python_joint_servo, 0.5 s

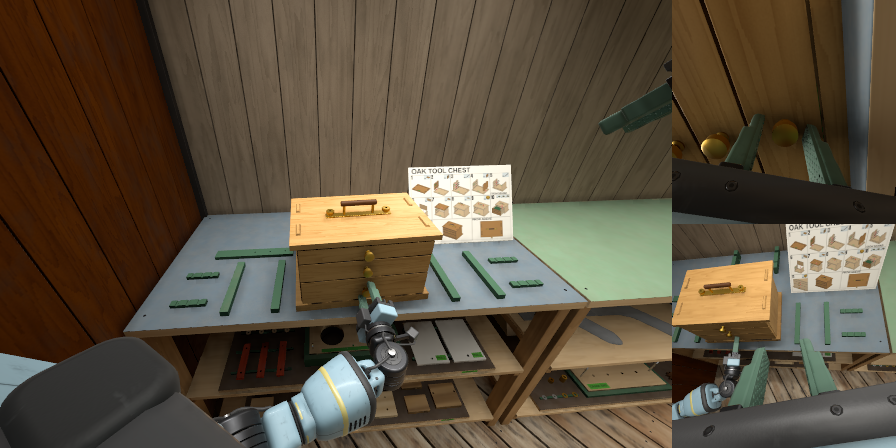R joints 117 12 -47 45 78 -89 -15, 662 -103 533, 46 51 -72, 75 -67 0, 34. L joints 38 4 -33 70 -74 -67 -25, 621 240 66, 79 61 -1, -27 34 -90, 42. Torso joints 492. Base. Head 30 31. Camera 125 46 600, 74 44 -51, 51 -86 0
right.servo_j([2.049, 0.212, -0.823, 0.783, 1.355, -1.553, -0.262])
right.gripper.move(0.034)
left.servo_j([0.664, 0.065, -0.582, 1.226, -1.289, -1.177, -0.432])
left.gripper.move(0.042)
torso.move(0.492)
base.move(0.000, 0.000, 0.000)
head.move(0.532, 0.537)

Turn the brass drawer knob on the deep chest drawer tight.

left.servo_j([0.639, 0.014, -0.500, 1.222, -1.360, -1.125, 0.606])
head.move(0.530, 0.538)
